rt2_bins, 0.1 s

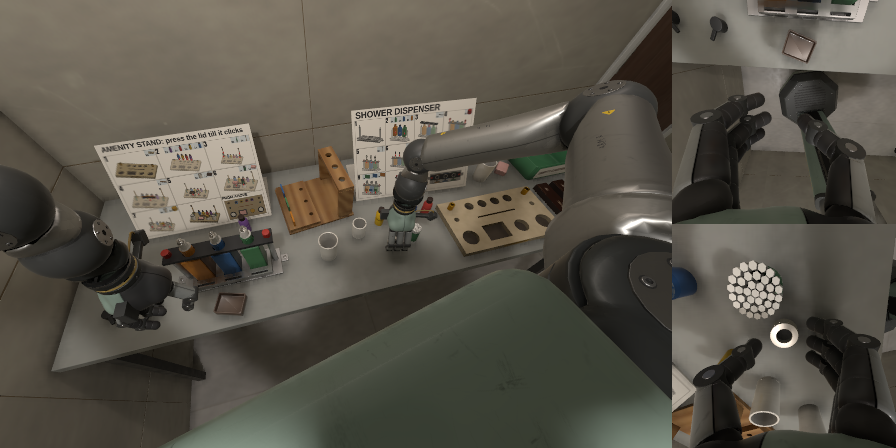R 438 -387 39, -1 0 -100, -90 43 1, 51, tips 0 -35 145, 23 33 147, 0 34 146, -23 34 147. L 387 174 251, 1 0 -100, -22 -98 -1, 30, tips 0 25 145, 23 -30 147, 0 -22 147, -23 -30 146. Base. Head -26 55. Camera 119 -32 741, 52 -25 -82, -43 -90 0

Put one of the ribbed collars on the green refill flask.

0 128 128 123 130 128 130 150 128 128 128 128 128 128 128 128 128 128 128 128 128 128 128 128 128 128 195 128 128 128 128 128 128 128 128 128 128 128 128 128 128 128 128 128
